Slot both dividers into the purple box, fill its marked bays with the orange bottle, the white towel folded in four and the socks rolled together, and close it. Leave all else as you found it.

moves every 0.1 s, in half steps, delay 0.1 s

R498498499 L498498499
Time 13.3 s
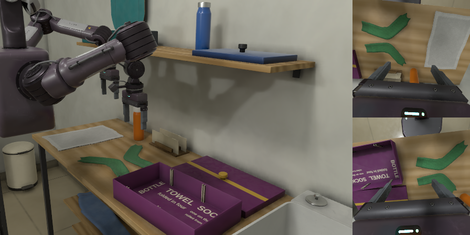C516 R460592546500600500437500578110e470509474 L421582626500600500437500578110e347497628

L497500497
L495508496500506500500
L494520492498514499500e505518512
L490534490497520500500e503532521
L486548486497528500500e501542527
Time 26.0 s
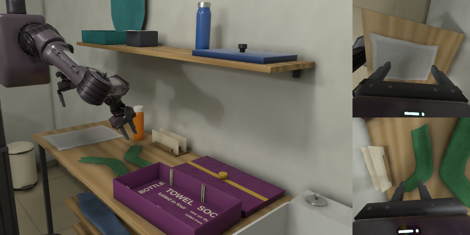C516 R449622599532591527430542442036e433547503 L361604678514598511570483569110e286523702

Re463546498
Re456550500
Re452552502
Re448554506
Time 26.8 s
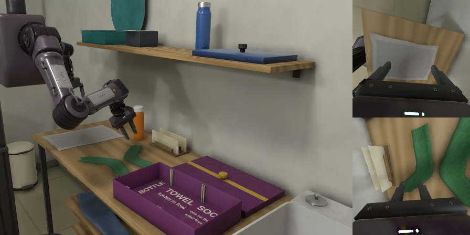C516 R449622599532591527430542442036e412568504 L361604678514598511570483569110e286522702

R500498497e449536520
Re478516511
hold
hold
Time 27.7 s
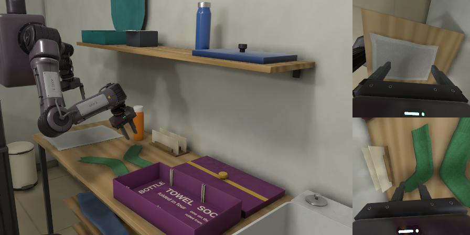C516 R449622599532591527430542442036e396578510 L361604678514598511570483569110e286523702

Re442522533
Re446518531
Re454512527
Re472506516
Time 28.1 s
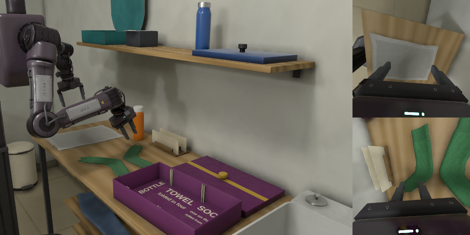C516 R449622599532591527430542442036e383584517 L361604678514598511570483569110e286522702

hold
hold
R515500504497500503500
R532500511494500508500
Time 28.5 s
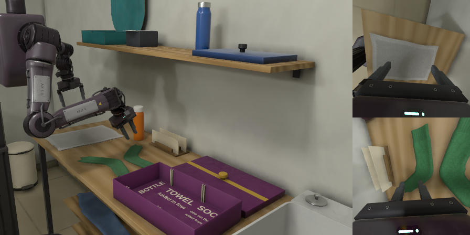C516 R450622599532591527430542442036e379584519 L361604678514598511570483569110e286522702

R555498522490502512500
R570500532486502517500
R582500539482500522500
R589498540479500522500
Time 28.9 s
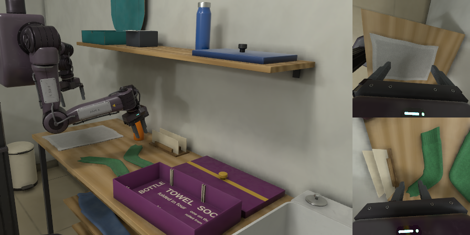C516 R463623605522596519426529439036e382588548 L361604678514598511570483569110e286522702

R593498541481500520500
R594502536483500520500
R588506531486502517500
R576510527488502511500
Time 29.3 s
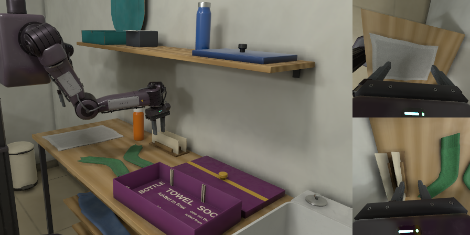C516 R483624615505600506424508436036e407579566 L361604678514598511570483569110e286522702

R558510517492502506500
R539506506495502503500
R521502499
hold
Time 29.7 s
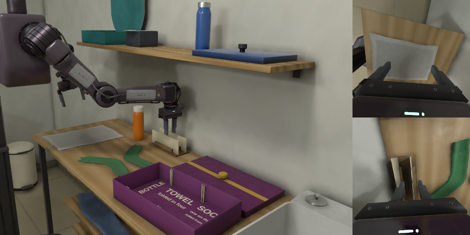C516 R494626619499600500423499436036e426566568 L361604678514598511570483569110e286522701

hold
hold
hold
hold
R498512496
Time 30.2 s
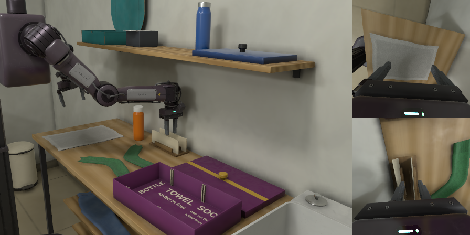C516 R494626619500600500423500436036e427566568 L361604678514598511570483569110e286522701

R497528495
R495542493
R495548496
R497542495
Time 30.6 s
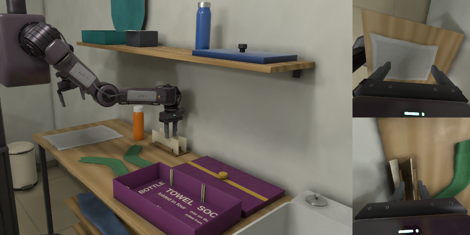C516 R494632618500600500423500436036e427566566 L361604678514598511570483569110e286522701

R498530493
R497514497
R497502497
hold
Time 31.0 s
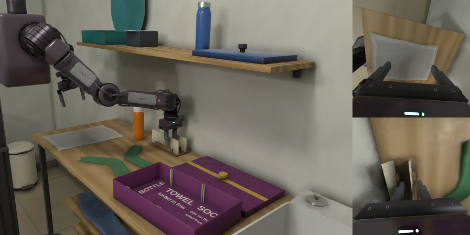C516 R494639618500600500423500436036e428566565 L361604678514598511570483569110e286522701

R497498497
hold
hold
R498498499500500500464
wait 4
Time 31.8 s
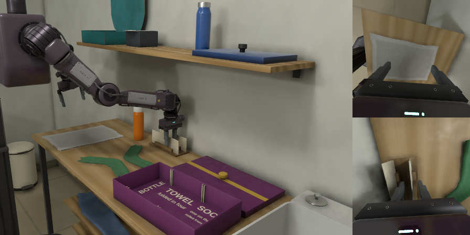C516 R494639618500600500423500436036e428566565 L361604678514598511570483569110e286522701

hold
hold
hold
R497486497
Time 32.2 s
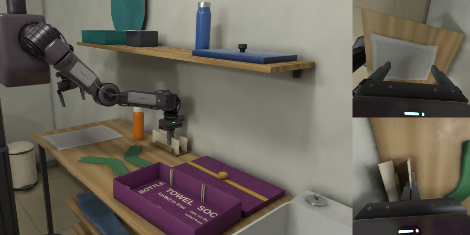C516 R494639618500600500423500436003e428566565 L361604678514598511570483569110e286522701

R497468497
R493448484500502500500
R489434457502506501500
R487430427502512501500
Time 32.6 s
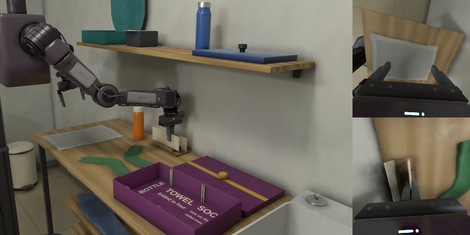C516 R494633617500600500422500437003e426567565 L361604678514598511570483569110e286522701

R490432406500518500500e448532516
R492446390499526502500
R499464382499532502500
R507480379499536502500
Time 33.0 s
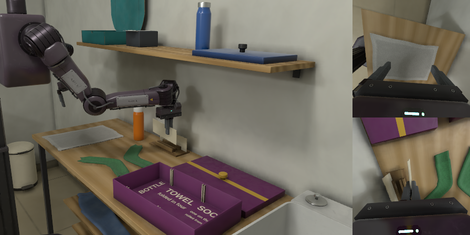C516 R492619598501600501415501448003e415574567 L360604678514598511570483569110e286522701

R514492376499540502500
R517498376499542502500
R517500376500542500500
R515500378500542500500
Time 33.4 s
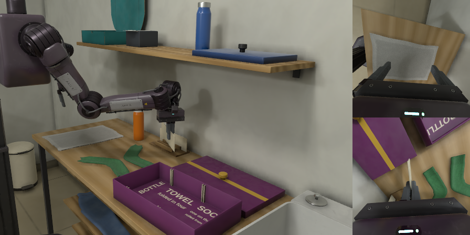C516 R495616571500600500403500475003e413577563 L361604678514598511570483569110e286522702

R517498379498542499500
R517498379498542499500
R514498379500542500500
R517498379500542500500
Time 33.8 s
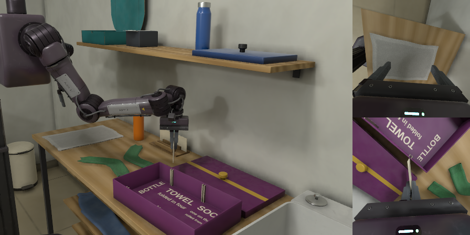C516 R498617545500600500400500508003e416578553 L361604678514598511570483569110e286522701

R517498379500542500500
R514498379500542500500
R516498381498542499500
R516498381498542499500
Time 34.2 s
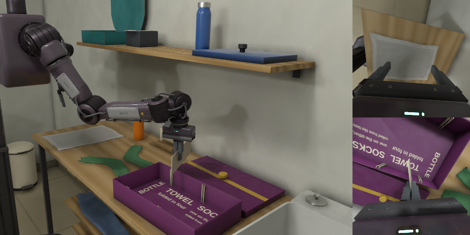C516 R502617518500600501408499539003e421576540 L361604678514598511570483569110e286522701

R514498379498542499500
R509500385498538499500
R496504398500530500500
R484506422500520500500
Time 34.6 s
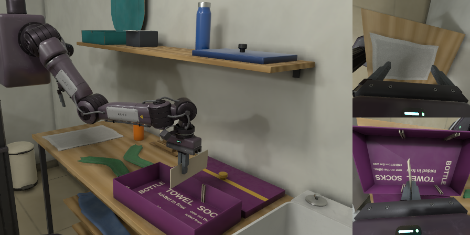C516 R506617492500600500425500566003e425570524 L361604678514598511570483569110e286522702

R475508448498510499500
R478508474
R486502491
R494498501
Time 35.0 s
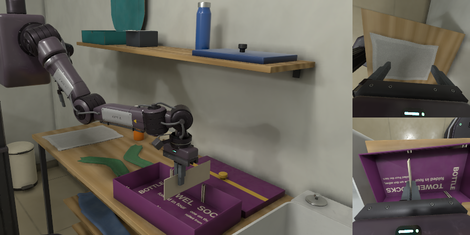C516 R502619479500600500431500573003e424568518 L361604678514598511570482569110e286522702

hold
hold
hold
hold
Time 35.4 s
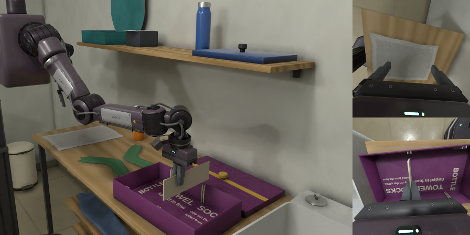C516 R502619479500600500431500573003e423568518 L361604678514598511570483569110e286523702

R496496502
hold
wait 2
R489498494503500497500
R480498489504500495500
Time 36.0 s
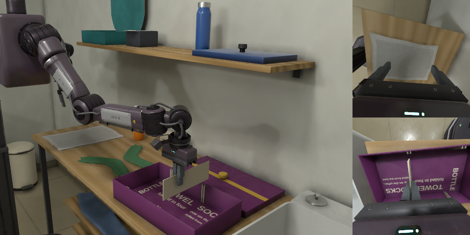C516 R502619479500600500431500572003e423569519 L361604678514598511570483569110e286523702

R479502488505500494500
R483506489505500494500
R489510494504500495500
R493512496503500497500
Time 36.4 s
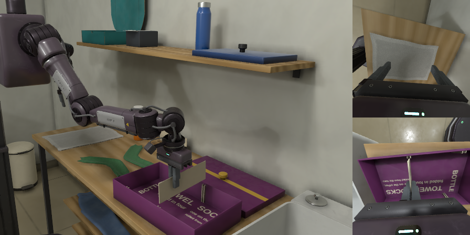C516 R498620477504600504431500572003e421571520 L361604678514598511570483569110e286523702

R494512498
R496508499501500498500
R496504499
R494502498
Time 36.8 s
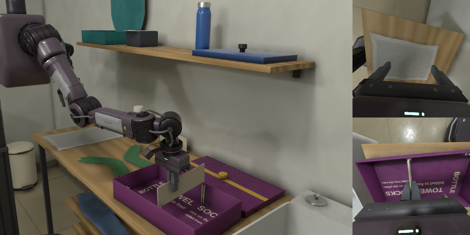C516 R498623476506600505431500572003e420571519 L361604678514598511570483569110e286523702

R496502499499500502500
R497502500497500503500
R497504500496500505500
R499506502496500505500
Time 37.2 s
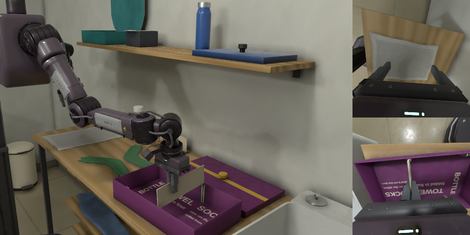C516 R497624476505600504431500572003e420571519 L361604678514598511570483569110e286523702

R499510502496500505500
R500514503497500503500
R500522503497500503500
R499530502497500503500
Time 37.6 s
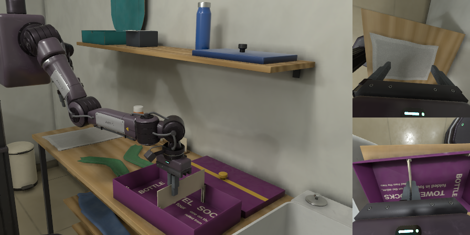C516 R498627476501600502431500572003e420570517 L361604678514598511570483569110e286523702

R497538500
R497540500
R499534502
R499526502
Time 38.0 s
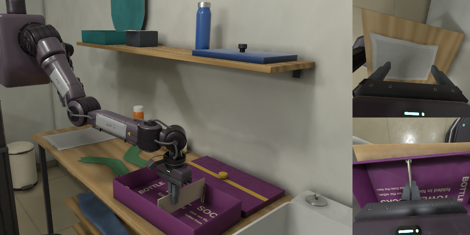C516 R498635476500600500431499572003e420570515 L361604678514598511570483569110e286523702

R497518500
R497510500
hold
hold
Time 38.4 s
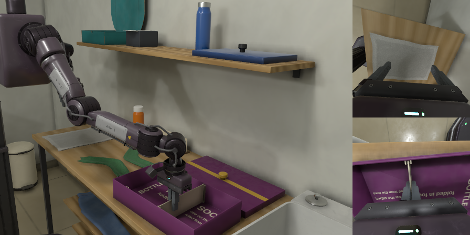C516 R498640476500600500431499572003e420569514 L361604678514598511570483569110e286523702

hold
R497500500500500500540
R497498500500500500540
R497498500501500498540
R497498500500500497540
R497498500498500499540
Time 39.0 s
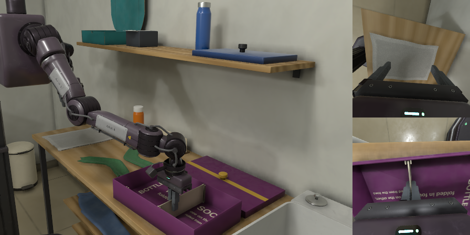C516 R498640476500600500431500573006e420569514 L361604678514598511570483569110e286523702

R497498500500500500540
R499498502500500500531
hold
hold
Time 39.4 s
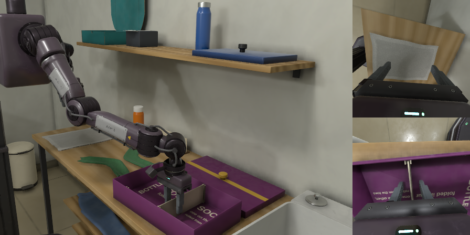C516 R498640476500600500431500572043e419569514 L361604678514598511570483569110e286523702

hold
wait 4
R497496500
hold
R497486500
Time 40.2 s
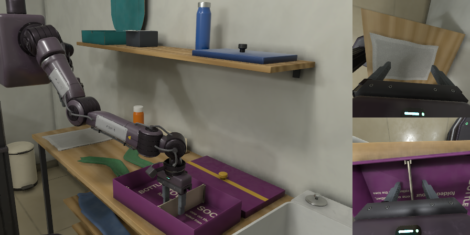C516 R498640476500600500431500572059e419569514 L361604678514598511570483569110e286523702

R496468499
R497442510501496498500
R498420527501490498500
R498426556500480500500
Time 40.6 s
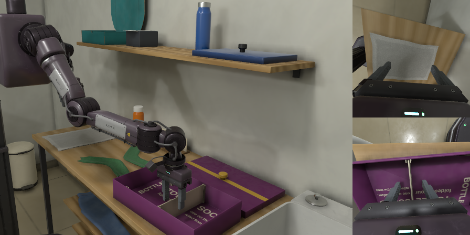C516 R498633477500600500430500572059e419571516 L361604678514598511570483569110e286523702

R498458594498466499500
R499484621500456497500
R500494629501452496500
R498494628501452496500
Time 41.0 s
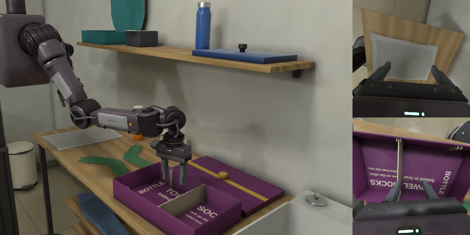C516 R498623495502600500416502554059e418576529 L361604678514598511570483569110e286523702

R498496625500454497500
R499496627500454497500
R499496627501452498500e498500556
R499496627503454497500e499498551
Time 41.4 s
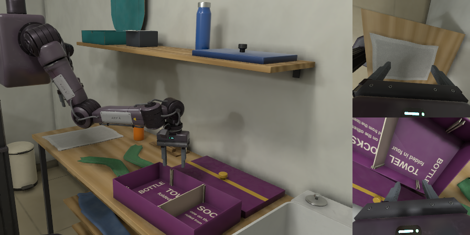C516 R498622523505600500402505520059e414579543 L361604678514598511570483569110e286523702

R499496627501454496500e497498544
R498496625501454496500e498496537
R499494624501454496500e503494531
R499494624500454497500e507492526
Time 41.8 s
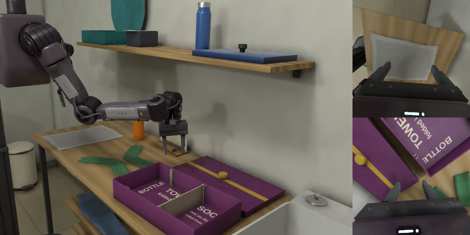C516 R499622552507600503401507485059e414579553 L361604678514598511570483569110e286522702

R499496627500454497500
R499498627503458497500
R499500624503462497500
R499504621500470497500
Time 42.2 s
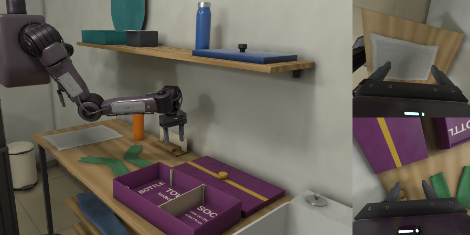C516 R499621580508600505413509452059e416577559 L361604678514598511570483569110e286523702

R499508624501478498500
R499512618501486498500
R501514609
R500512588
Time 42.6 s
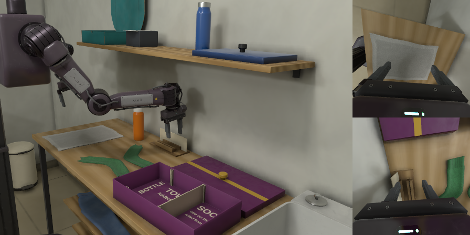C516 R499623607508600506423510437059e423572561 L361604678514598511570483569110e286523702

R500508560
R500504534
hold
R498498499
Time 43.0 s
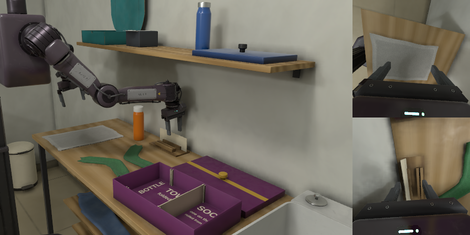C516 R499626622508599506423510437059e427566565 L361604678514598511570483569110e286523702

hold
hold
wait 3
R500500497
hold
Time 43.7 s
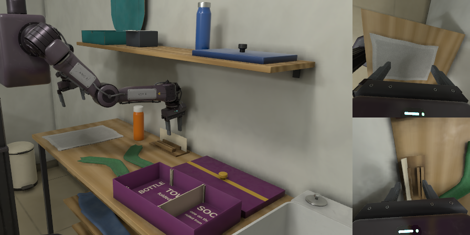C516 R499626623508599506423510437059e427566565 L361604678514598511570483569110e286523701

hold
hold
R498512499500500500509
R499526502
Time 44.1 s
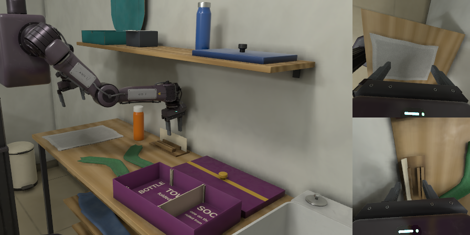C516 R499626623508599506423511437059e428566565 L361604678514598511570483569110e286523701

R499540502
R500546503
R500542500
R501530498501502498500
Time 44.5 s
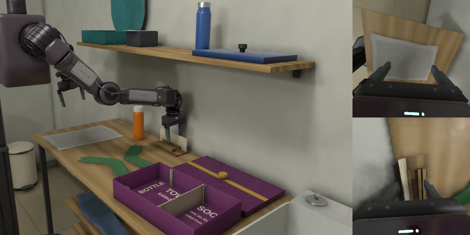C516 R500636624508599506423510437068e429565565 L361604678514598511570483569110e286523701

R500514497
hold
R497498497
hold
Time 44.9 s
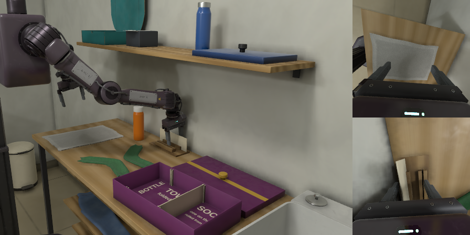C516 R500639623509599507423511438068e430564565 L361604678514598511570483569110e286523701

R498498499502500501460
R498498499502500501460
R498498499500500500460
R497498497
R497496497500500500460
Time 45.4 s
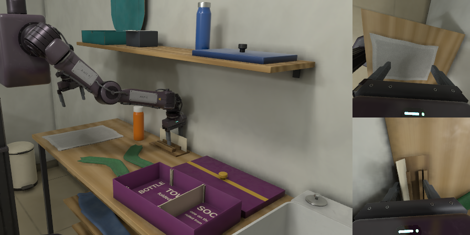C516 R500639624508599507423511438057e430564565 L361604678514598511570483569110e286523701

R497498497500500500460
R497498497500500500472
hold
hold
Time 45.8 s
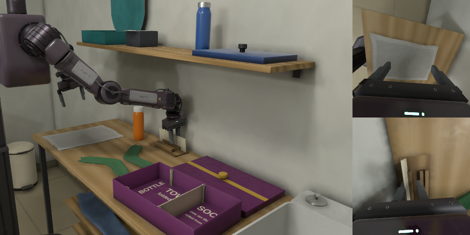C516 R500639624508599507423511438028e430564565 L361604678514598511570483569110e286523701

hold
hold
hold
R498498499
